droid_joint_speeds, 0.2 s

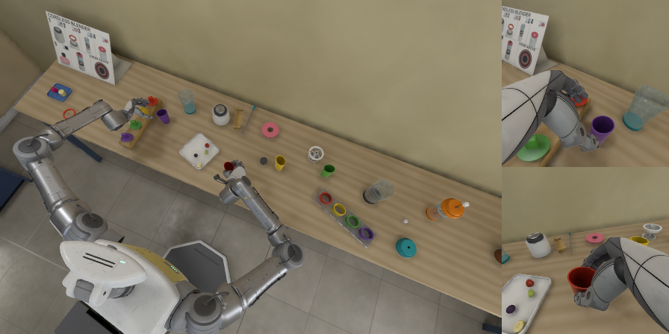R joints 52 35 -56 106 -156 65 -73, 625 49 142, 17 61 -77, 96 -27 0, 41, tips 14 22 134, 25 78 135, 6 79 136, -11 74 131. L joints 35 87 -55 80 -123 20 -80, 669 591 153, 54 -37 -75, -57 -82 0, 77, tips 11 -4 134, 25 -97 135, 6 -97 135, -11 -98 131. Torso joints 833. Base. Camera 271 -263 1365, 32 17 -93, 53 -85 2

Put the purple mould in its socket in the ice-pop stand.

[0.00, 0.00, 0.00, 0.00, 0.00, 0.00, 0.00, 0.75, 0.000, 0.000, 0.000, 0.000, 0.000, 0.000, 0.000, 0.000, 0.000, 0.000, 0.000, 0.000, -0.06, -0.08, 0.03, -0.05, -0.13, -0.03, 0.08, 0.43, 0.010, -0.035, 0.001, 0.000, 0.036, 0.001, 0.000, 0.035, 0.000, 0.000, 0.035, 0.000, 0.000, 0.000, 0.000, 0.00]
